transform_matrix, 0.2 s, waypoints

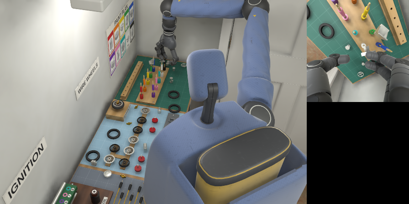R 853 -332 117, 2 1 -100, 98 17 2, 39, tips 0 -32 159, 15 28 158, -15 31 161. Base. Camera -551 519 1249, 66 -36 -66, -47 -88 1
matrix: -0.174 0.985 0.017 0.853 0.985 0.174 0.008 -0.332 0.005 0.018 -1.000 0.117; gripper: 0.039; thumb: 0.000 -0.032 0.159; index: 0.015 0.028 0.158; middle: -0.015 0.031 0.161
base: 0.000 0.000 0.000

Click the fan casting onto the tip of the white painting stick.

matrix: -0.172 0.985 -0.002 0.850 0.985 0.172 -0.005 -0.333 -0.004 -0.003 -1.000 0.120; gripper: 0.045; thumb: 0.000 -0.033 0.159; index: 0.015 0.040 0.167
